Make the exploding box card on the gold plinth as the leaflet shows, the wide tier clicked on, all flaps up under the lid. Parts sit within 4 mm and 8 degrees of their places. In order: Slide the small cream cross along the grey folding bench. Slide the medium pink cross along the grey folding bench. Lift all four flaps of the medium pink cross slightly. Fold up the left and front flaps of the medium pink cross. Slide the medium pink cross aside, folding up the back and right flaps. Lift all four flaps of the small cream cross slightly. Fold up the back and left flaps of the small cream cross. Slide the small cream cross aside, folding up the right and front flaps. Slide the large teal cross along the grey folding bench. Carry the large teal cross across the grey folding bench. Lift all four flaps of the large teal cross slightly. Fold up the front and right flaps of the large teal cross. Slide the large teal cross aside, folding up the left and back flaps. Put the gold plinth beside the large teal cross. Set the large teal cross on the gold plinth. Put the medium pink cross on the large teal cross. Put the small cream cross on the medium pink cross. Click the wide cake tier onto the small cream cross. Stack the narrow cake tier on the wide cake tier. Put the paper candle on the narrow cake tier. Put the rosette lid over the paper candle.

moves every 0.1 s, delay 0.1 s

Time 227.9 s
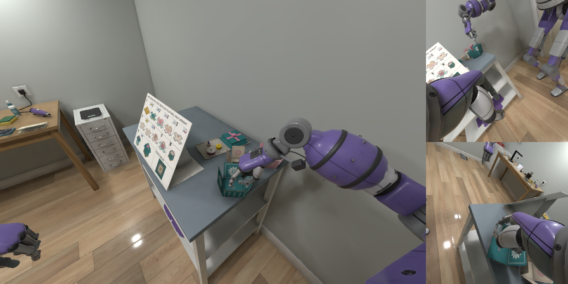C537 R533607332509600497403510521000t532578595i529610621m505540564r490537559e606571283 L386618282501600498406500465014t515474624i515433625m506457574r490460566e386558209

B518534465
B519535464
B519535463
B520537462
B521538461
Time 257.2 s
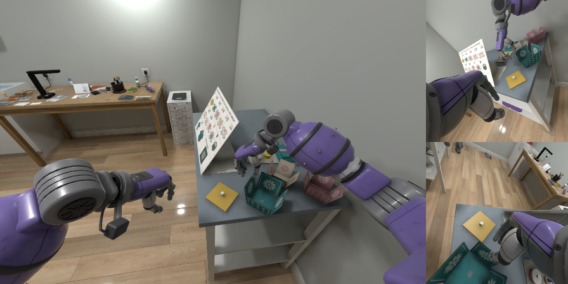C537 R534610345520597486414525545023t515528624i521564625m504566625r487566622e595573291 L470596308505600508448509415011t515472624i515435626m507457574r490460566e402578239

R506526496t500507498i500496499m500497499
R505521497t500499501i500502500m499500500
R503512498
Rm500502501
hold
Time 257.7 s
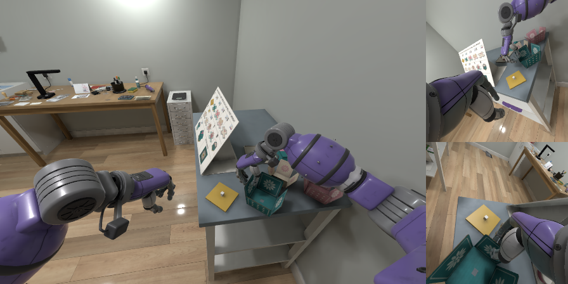C537 R536620344520597486414525545019t515530624i521564625m504565625r487566622e597576287 L470596308505600508448509415011t515472624i515435626m507457574r490460566e402578239

Rt500502500i500499500m500499500r500498500
Rt500506500i500496500m500495500r500494500
Rt500506500i500495500
Rt500506500i500495500m500495500r500494500
Rt500505500i500495500m500495500r500494500
Rt500505500i500495500m500495500r500494500
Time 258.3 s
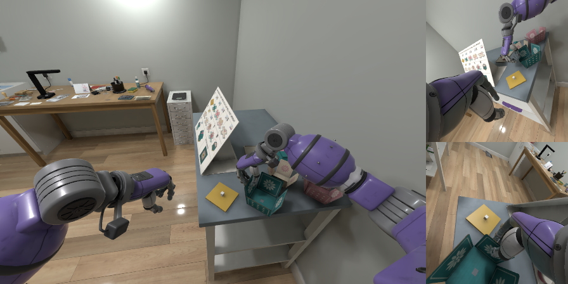C537 R536620344520597486414525545010t515535625i521560625m504560625r487560622e597576287 L470596308505600508448509415011t515472624i515435626m507457574r490460566e402578239

Rt500505500i500495500m500495500r500494500
Rt500505500i500495500m500495500r500495499
Ri500495500m500495500
R500494500t500505498i500498499m500500499r500497500
R500487500t500509497i500496498m500500499
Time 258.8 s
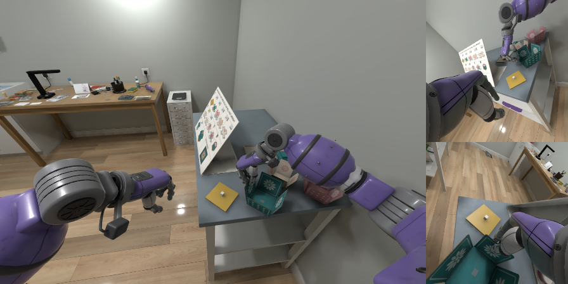C537 R536620344520597486414524545000t515540625i521554626m504553626r487551621e597576287 L470596308505600508448509415011t515472624i515435626m507457574r490460566e402578239

R500477500t501514495i500495497m500499498
R500470500t501512495i499493497r501498499
R500465500t501512496i499492497m500497499r501496498
R500465500
R500476500r500498499
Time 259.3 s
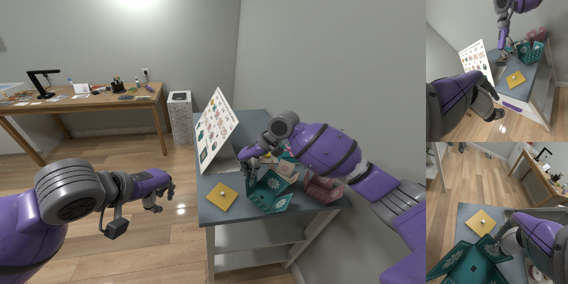C537 R536608344520597486414524545000t516542624i521555625m504553625r488549622e598572290 L470596308505600508448509415011t515472624i515435626m507457574r490460566e402578239

R500490500
R500498500
hold
R499500500
R484500501499499499500
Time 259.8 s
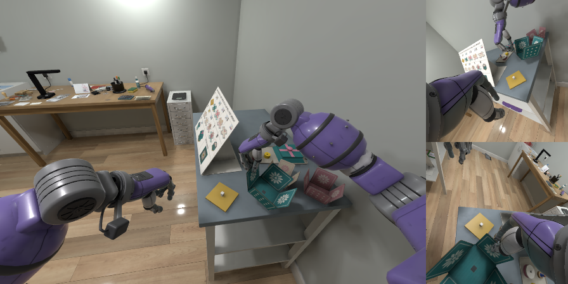C537 R536601344520597486414525545000t516542625i521555626m504552625r487549621e597570291 L470596308505600508448509415011t515472624i515435626m507457574r490460566e402578239

R465500503498498497500
R452499505497498496500
R449498505497498496500
R450499506497498497500
R452503507498498498500
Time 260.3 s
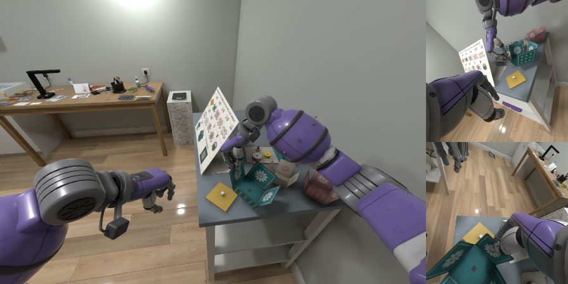C537 R520601345525595483414530542000t516542625i521555626m504552625r487549621e582573300 L470596308505600508448509415011t515472624i515435626m507457574r490460566e402578239

R453509510
R456515511500499499500
R470517509
R487516504
R499511501
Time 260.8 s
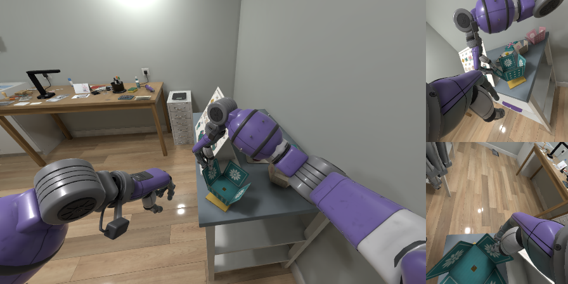C537 R498606349528594481414534539000t516542625i521555626m504552625r487549621e561573307 L470596308505600508448509415011t515472624i515435626m507457574r490460566e402578239

hold
R501501500
hold
Rt500512495
R499502500
R499504501499500499500
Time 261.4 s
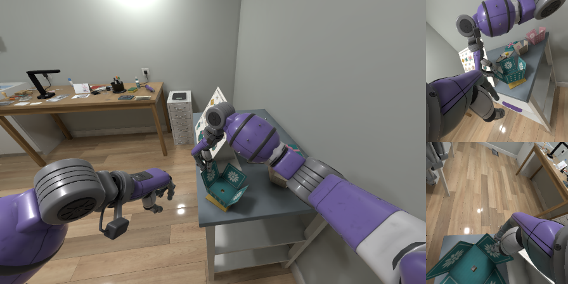C537 R498609349528594481414533540000t516542625i521555626m504552625r487549621e561574306 L470596308505600508448509415011t515472624i515435626m507457574r490460566e402578239

R498506501
R498506501499501499500
R499506501499501499500
R500504500
R500503499
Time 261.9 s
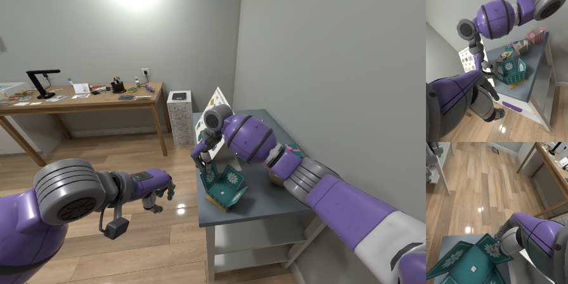C537 R497611350529593479415535540000t516542624i521555626m504552625r487549621e559575307 L470596308505600508448509415011t515472624i515435626m507457574r490460566e402578239

R501504498
R501504499
R502504501
R502505501
R501508500500500501500
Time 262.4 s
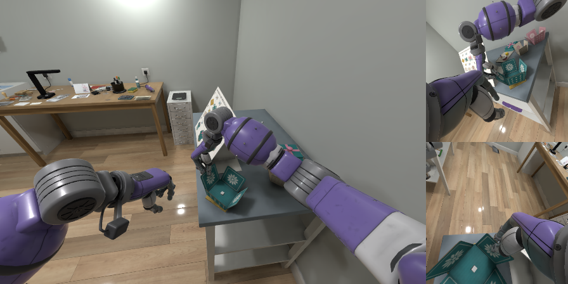C537 R497613350529593479415535540000t516542624i521555626m504552625r487549621e559575306 L470596308505600508448509415011t515472624i515435626m507457574r490460566e402578239

R500509500501500501500
R499509500501500501500
R500508499501500501500
R501506498501500502500t499511496
R502503499
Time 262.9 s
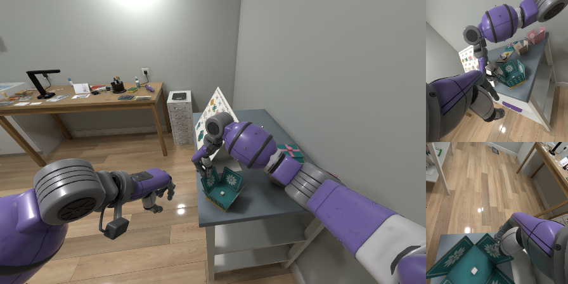C537 R497617349528594480415534540000t516542624i521555626m504552625r487549621e560577305 L470596308505600508448509415011t515472624i515435626m507457574r490460566e402578239

R501501500501500501500
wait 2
Rt500510497i500493498
Rt500504499i500497499m500499500r500499500
Rt500499500i500501500m500501500r500501500
hold
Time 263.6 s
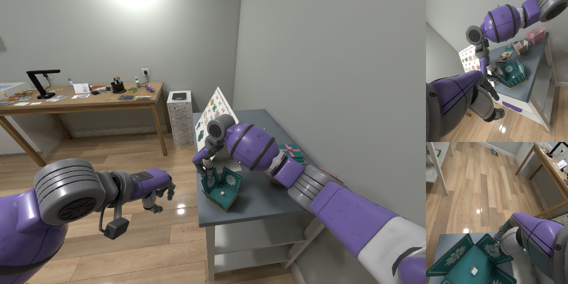C537 R498618349526595482414532540000t516541625i521555626m504552625r487549621e562578304 L470596308505600508448509415011t515472624i515435626m507457574r490460566e402578239

Rt500499500i500502500m500502500r500502500
Rt500498500i500502500m500503500r500503500
Rt500496500i500505500m500505500r500505500
Rt500496500i500503500r500505500
Ri500501500r500507500
Ri500499500
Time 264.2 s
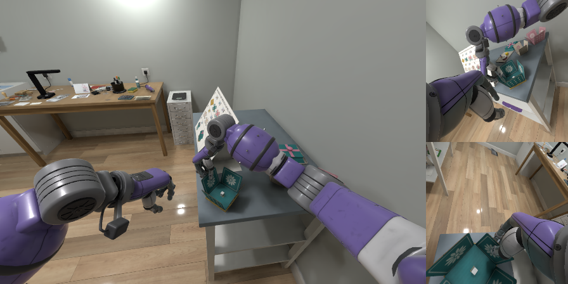C537 R498618349526595481414532540008t516536625i521560626m504558625r487555621e562578304 L470596308505600508448509415011t515472624i515435626m507457574r490460566e402578239

hold
R498495501
R496488502t499499500
R493477504
R492470506
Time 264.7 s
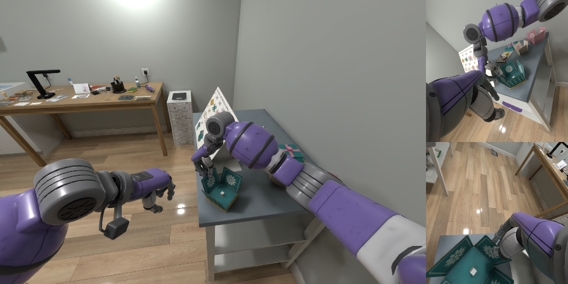C537 R497615350526595481414532540009t515535625i521559626m504558625r487559621e561577305 L470596308505600508448509415011t515472624i515435626m507457574r490460566e402578239

R493475505
hold
hold
hold
R517493498500492500500t500496500i500503500m500504501r500504500
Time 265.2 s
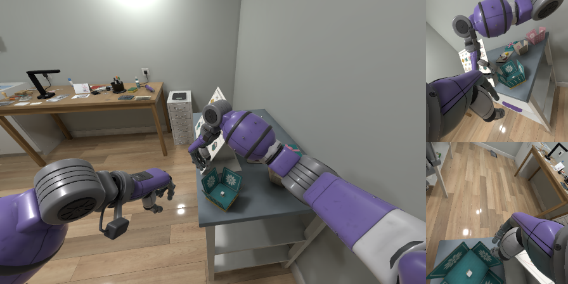C537 R494607351526595481414532540009t515535625i521559626m504558625r487559621e558573307 L470596308505600508448509415011t515472624i515435626m507457574r490460566e402578239

R534487495501484499500t500493500i500506500m500507501r500507500
R545486493502480499500t500494500m500506500
R547489492501479499500
R548493491500479499500
R547496491500480499500
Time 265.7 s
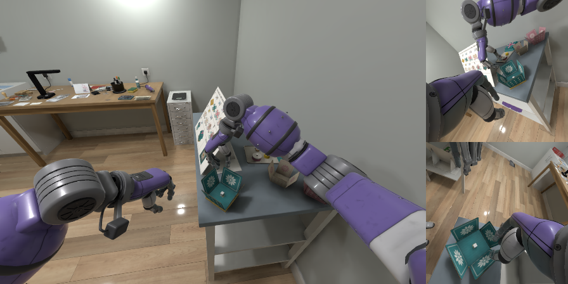C537 R512602349531595492406532515022t515528625i521565626m504565625r487566621e570571306 L470596308505600508448509415011t515472624i515435626m507457574r490460566e402578239

R549499490500480499500
R550501490500480499500
R551504489499480499500
R551505489499480499500
R551507488499480499500
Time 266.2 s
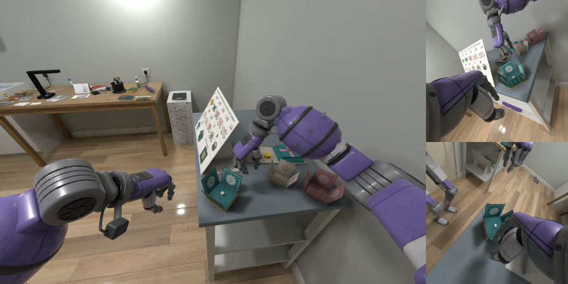C537 R538602344533594504407533482022t515528625i521565626m504565625r487566621e589569299 L470596308505600508448509415011t515472624i515435626m507457574r490460566e402578239

R553508488500479499500
R552509488499479500500
R552510488499480500500e530481478
R554510487499480499500
R555510486499480499500
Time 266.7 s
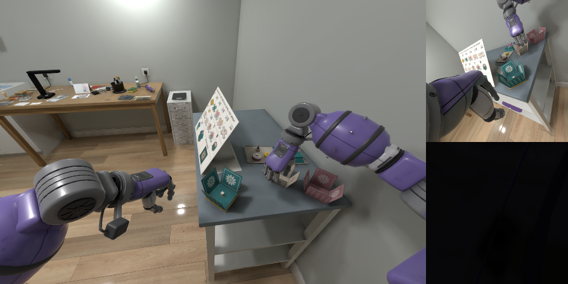C537 R564607339530594515420533450022t515528625i521565626m504565625r487566621e605562288 L470596308505600508448509415011t515472624i515435626m507457574r490460566e402578239

R554510487499480500500
R553509487499480500500
R555507486499479500500
R550505487499481500500
R533503492499487500500
